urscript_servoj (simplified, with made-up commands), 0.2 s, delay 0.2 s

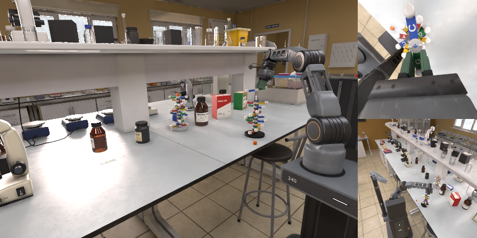R joints 118 25 65 19 91 -94, -122 -467 1211, 30 -13 -95, -40 -92 0, 17. Torso joints 521. Base. Camera 957 375 1369, -48 -84 -26, -86 51 -5
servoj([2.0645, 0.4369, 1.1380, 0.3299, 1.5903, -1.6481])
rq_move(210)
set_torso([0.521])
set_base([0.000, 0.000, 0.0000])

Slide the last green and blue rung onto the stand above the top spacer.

servoj([2.0977, 0.3622, 1.3416, 0.4315, 1.4973, -1.7264])
rq_move(254)
set_base([0.000, 0.000, 0.0003])
